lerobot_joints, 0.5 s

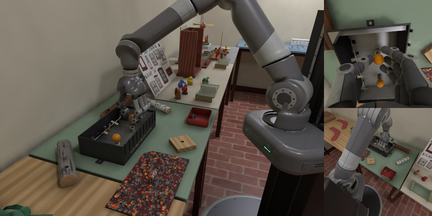R joints 51 34 33 98 -39 64 -169, 562 -254 78, 0 0 -100, -78 63 0, 27, tips 0 -25 175, 30 16 178, 0 26 179, -30 17 178. Torso joints 623. Base. Camera 618 625 528, -18 -89 -43, -98 19 2
{"j1.pos": 51.4, "j2.pos": 33.8, "j3.pos": 32.7, "j4.pos": 97.9, "j5.pos": -39.2, "j6.pos": 63.9, "j7.pos": -168.8, "grip.pos": 18, "thumb_x.pos": 0.0, "thumb_y.pos": -24.7, "thumb_z.pos": 175.5, "index_x.pos": 30.3, "index_y.pos": 16.3, "index_z.pos": 178.2, "middle_x.pos": 0.0, "middle_y.pos": 25.8, "middle_z.pos": 178.8, "ring_x.pos": -30.3, "ring_y.pos": 16.9, "ring_z.pos": 178.2, "t1.pos": 623.3, "forward.pos": 0.0, "left.pos": 0.0, "turn_left.pos": 0.0}

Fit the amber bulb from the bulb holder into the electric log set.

{"j1.pos": 51.2, "j2.pos": 34.7, "j3.pos": 32.4, "j4.pos": 98.3, "j5.pos": -39.4, "j6.pos": 62.4, "j7.pos": -168.0, "grip.pos": 8, "thumb_x.pos": 0.0, "thumb_y.pos": -18.8, "thumb_z.pos": 173.4, "index_x.pos": 30.3, "index_y.pos": 17.0, "index_z.pos": 178.1, "middle_x.pos": 0.0, "middle_y.pos": 16.2, "middle_z.pos": 175.9, "ring_x.pos": -30.3, "ring_y.pos": 16.4, "ring_z.pos": 178.1, "t1.pos": 623.4, "forward.pos": 0.0, "left.pos": 0.0, "turn_left.pos": 0.0}
